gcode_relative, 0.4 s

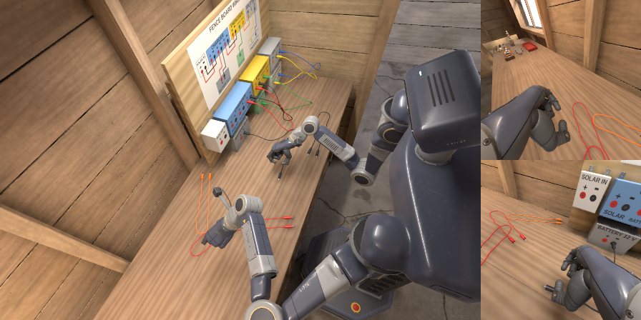R 465 -137 84, -5 43 -90, 99 10 0, 11, tips 17 29 106, 17 65 108, 7 44 75, -10 40 66, -21 40 59. L 555 280 179, 42 -13 -90, -29 -96 0, 11, tips 17 -29 107, 17 -65 108, 6 -43 74, -10 -41 66, -22 -39 59. Base. Camera 204 449 1047, 37 -46 -81, -89 -43 -16

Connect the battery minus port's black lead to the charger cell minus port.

T1 G91 G1 X-0.1 Y-2.0 Z-0.3 A0.0 B0.0 C0.0 S10.6
T2 G91 G1 X0.0 Y-2.2 Z0.5 A0.1 B0.0 C0.0 S10.0
M100 (base) 0.4 -24.8 -0.2
